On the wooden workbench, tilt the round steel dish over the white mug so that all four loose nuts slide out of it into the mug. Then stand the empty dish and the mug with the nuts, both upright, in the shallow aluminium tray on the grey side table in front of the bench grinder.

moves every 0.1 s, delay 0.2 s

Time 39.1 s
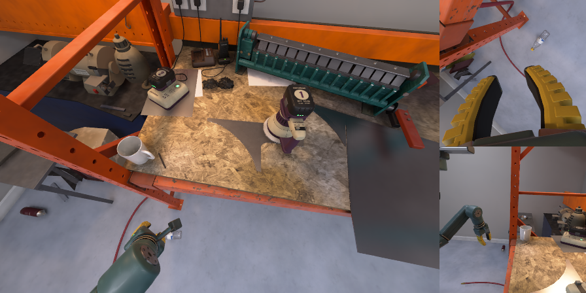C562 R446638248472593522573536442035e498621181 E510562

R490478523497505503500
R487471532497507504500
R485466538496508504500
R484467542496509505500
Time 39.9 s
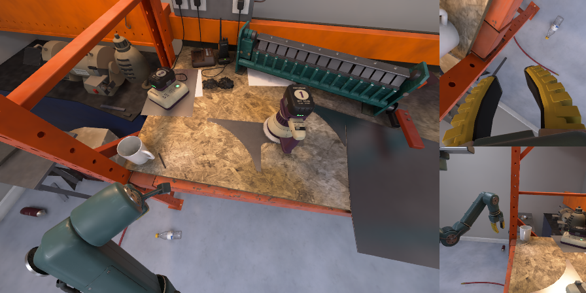C562 R437619273466592519559536428035e478612206 E510562

R483505553499506503500
R485508546499504502500
R488507538500503502500
R492506526500502502500
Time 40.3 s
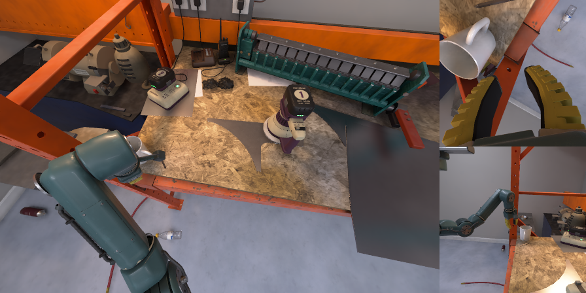C562 R429617298463591518549535420035e468601227 E510562

R495504516
R497503507501501501500
Re502486494
Re503486494
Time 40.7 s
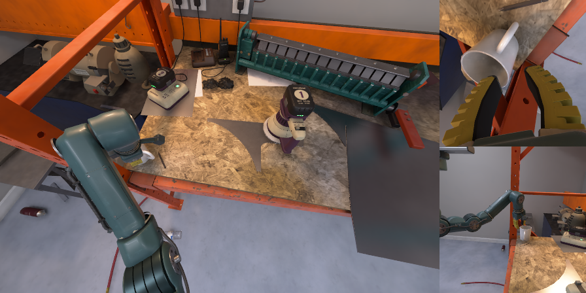C562 R426618308462591517547535419035e467598232 E510562

Re502485495
Re502485495
R500500500
R499502501
R497506502
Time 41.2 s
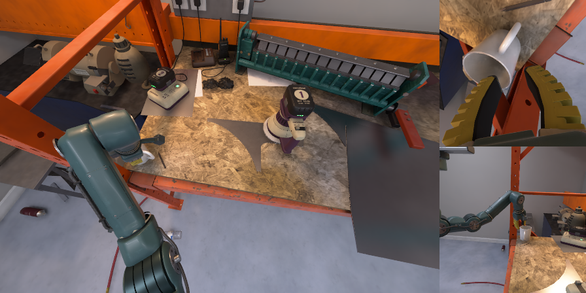C562 R426619308462590518546536419035e467598232 E510562

R494512502
R491519504
R490522505
R491520504
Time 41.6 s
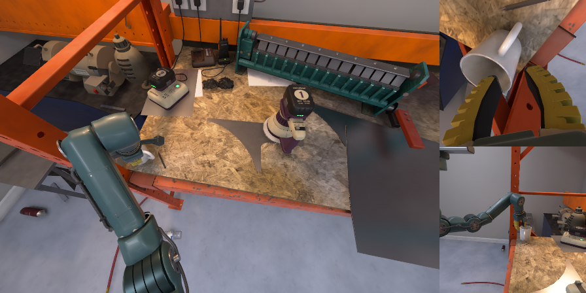C562 R424622309462590518546536419035e466599232 E510562

R493516503
R495513502
R497507502
hold
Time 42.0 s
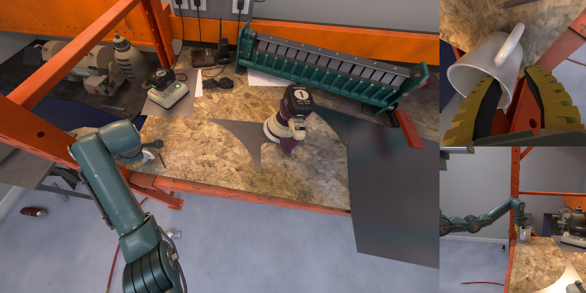C562 R420630311462591518546536419035e465601232 E510562

R500500500
R500500500500500500465
hold
hold
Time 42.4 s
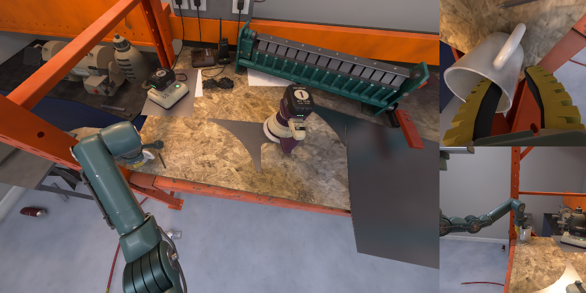C562 R420632311462590518546536419035e465601232 E510562

hold
hold
hold
hold
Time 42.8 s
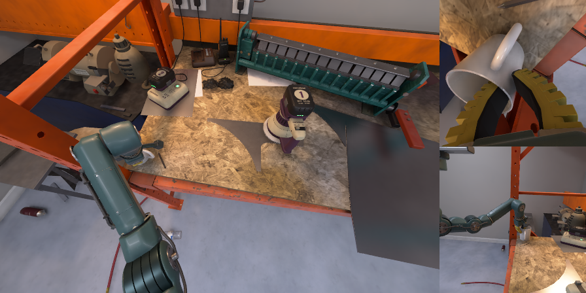C562 R420632311462590518546536419003e465601232 E510562

hold
R501495499
R502489499
R507482498
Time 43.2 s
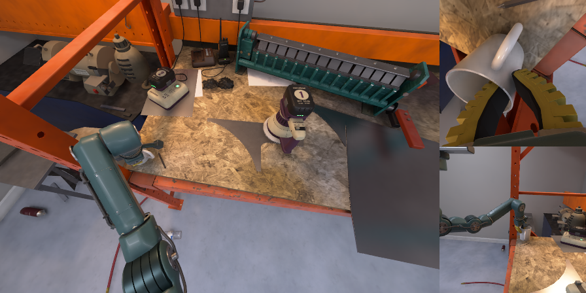C562 R420632311462591518546536419002e465601232 E510562

R514479495
R526481488
R534485482
R535489475500501500500
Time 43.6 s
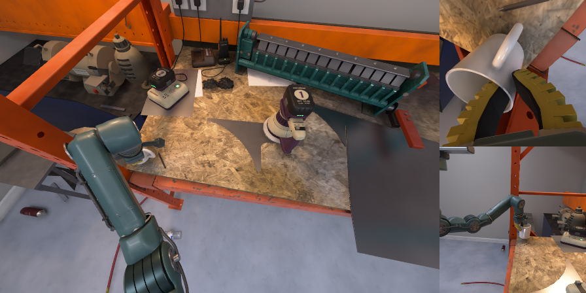C562 R424625309462591518546536419002e466600232 E510562

R530493468500502500500
R518499459500504500500
R506504453500506500500
R496509447500507500500
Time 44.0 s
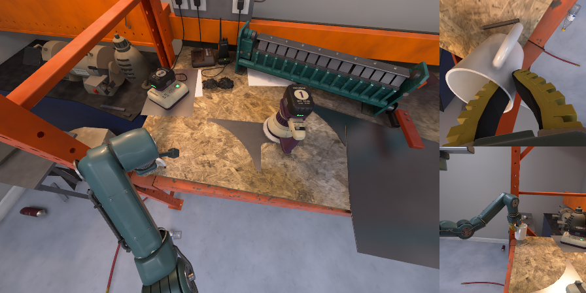C562 R438621294462590520543536417002e475607219 E510562

R491511445499507500500
R490512444499507500500
R490511446500507500500
R491510452500507500500
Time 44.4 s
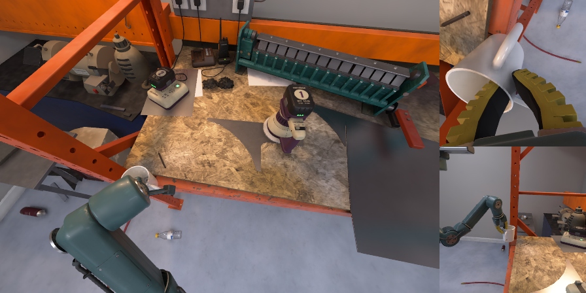C562 R436625274465591523535536414002e479613205 E510562

R492508460500505501500
R495505473500503501500
R497503483499502500500
R498501493
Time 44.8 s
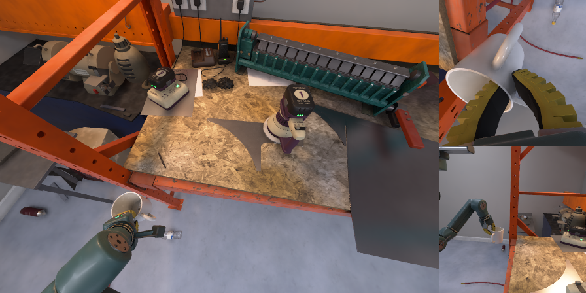C562 R433629253467591527527536411002e490617188 E510562

hold
R500499500
hold
hold
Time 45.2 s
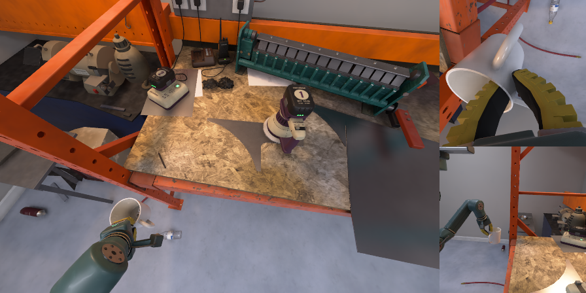C562 R432630252467591526526535410002e491618188 E510562

R500499500501500500500
B500501500
B500505500
R500499500501500501500 B500510500
B500515500
B500520500
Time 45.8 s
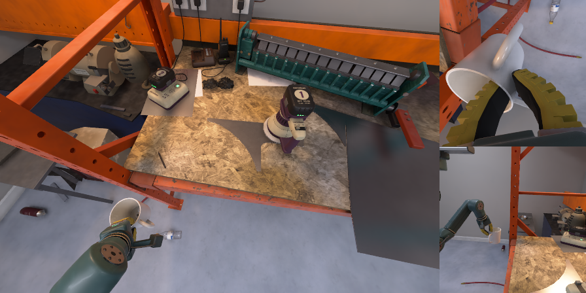C562 R432630251468591527526535410002e491618188 E510562

B500525501
B500530501
B500535500
B500540500
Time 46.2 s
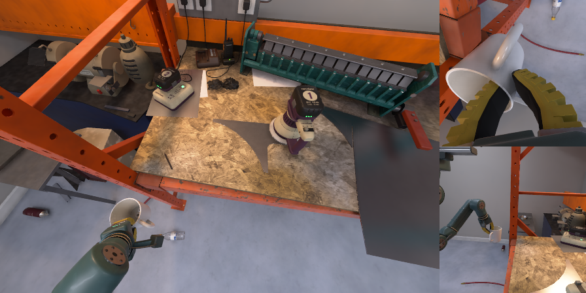C562 R432630251467590527526536410002e492618187 E510562

B500544501
B500548501
B500551501
B501555501
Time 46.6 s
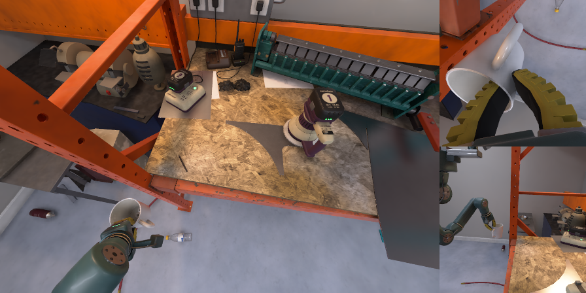C562 R432630251467590527526536410002e492618187 E510562

B501559501
R499498501 B500562500
B500564500
B501567501
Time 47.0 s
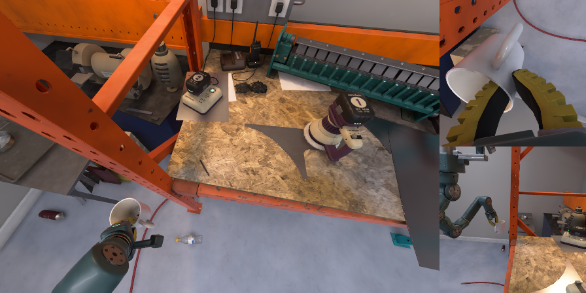C562 R432630252467590527526536410002e491618187 E510562

B501569501
B501571501
B501572501
B500574501
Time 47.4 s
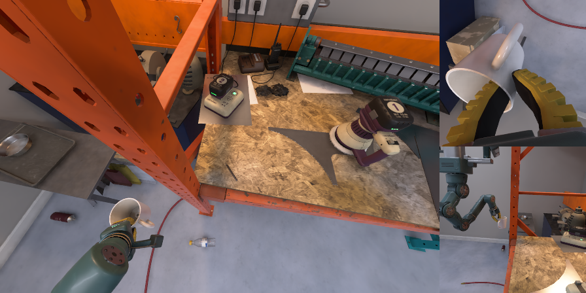C562 R432630252467590527526536410002e491618187 E510562

B501575501
B502575501
B501574501
B500574501
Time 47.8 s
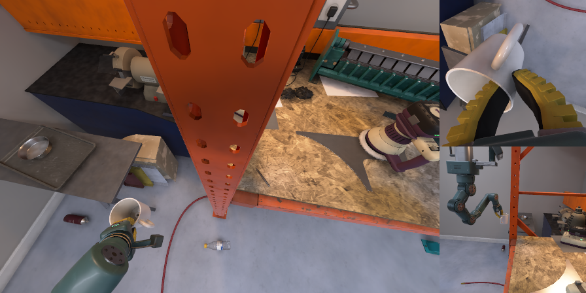C562 R432630251467590527526536410002e491618188 E510562

B501574501
B502573501
B501571501
B501570501
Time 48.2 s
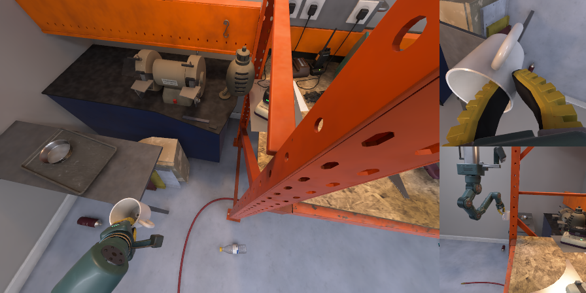C562 R432630252467590527526536410002e488618188 E510562

B501568501
B501565501
B502562501
B501559501
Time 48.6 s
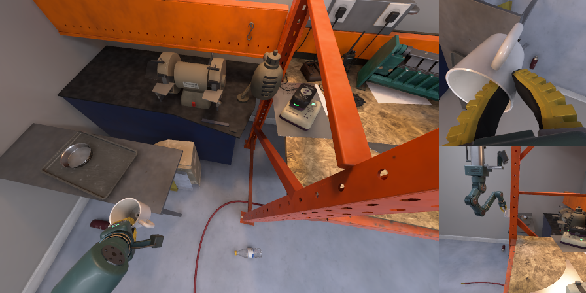C562 R432630252467590527526536410002e488618188 E510562

B501556501
B502553500
B501549500
B500545501
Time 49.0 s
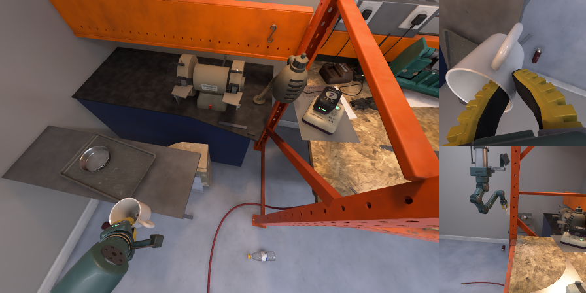C562 R432630251467591527526536410002e491618188 E510562

B501540501
B501536500
B501531500
B501527501
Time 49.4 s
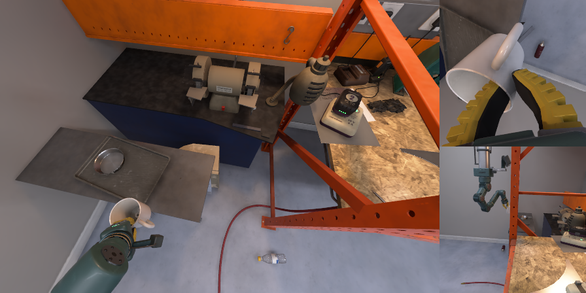C562 R432630252467590527526536410002e492618187 E510562

B500522501
B500516500
B501511500
B500506500
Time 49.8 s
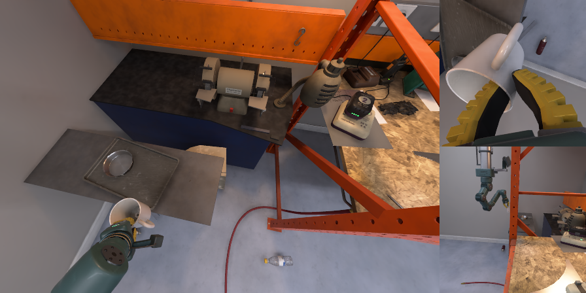C562 R432630252467590527526536410002e491618187 E510562

hold
hold
hold
hold
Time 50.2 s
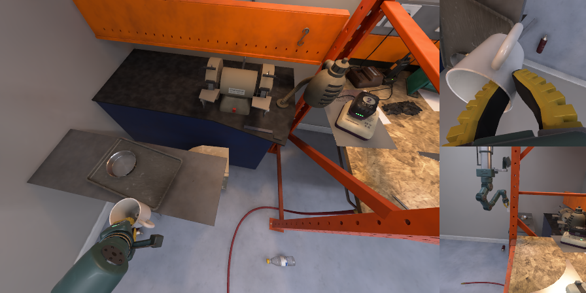C562 R432630251467591527526536410002e491618188 E510562

hold
hold
R498501505
R495504512500501500500
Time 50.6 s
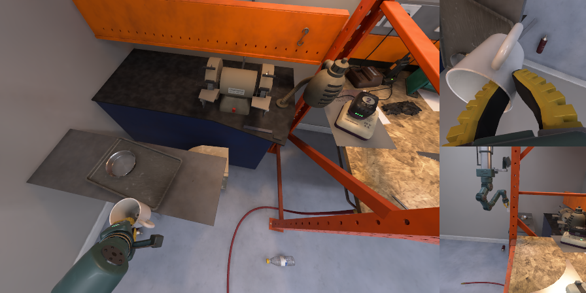C562 R432630252467590527526536410002e491618187 E510562

R490509524501503500500
R486514534501504500500
R483519544501505500500
R480521551501506501500
